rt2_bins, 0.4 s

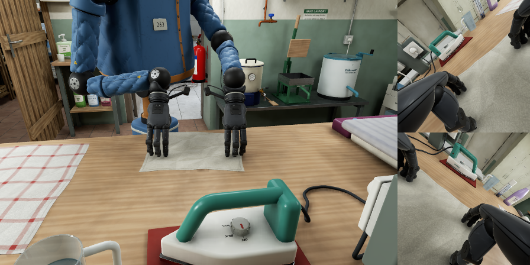R 332 -282 16, 1 -1 -100, 58 -82 1, 72, tips 17 2 124, 28 90 125, 6 91 125, -17 91 121. L 503 -162 16, 1 0 -100, -58 81 -1, 64, tips 16 -6 124, 27 -86 125, 6 -88 124, -16 -86 121. Camera 851 -808 399, -53 73 -42, 81 59 0

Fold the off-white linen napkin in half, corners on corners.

0 129 128 129 128 128 128 86 128 132 128 128 125 128 128 124 128 128 124 128 128 128 128 128 128 128 142 128 118 127 127 136 128 128 133 128 128 132 128
